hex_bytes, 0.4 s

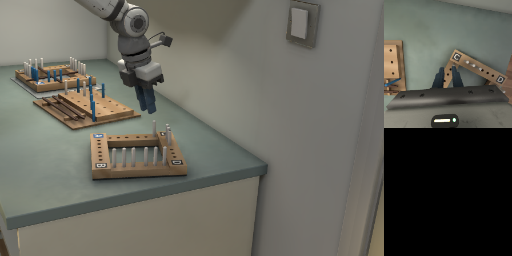R -88 404 1181, 19 96 18, 69 0 -72, 18. Base. Camera 1303, 2 36 93, 100 -5 0

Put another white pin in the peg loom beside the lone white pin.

8A03717D78108027B1D69800800800
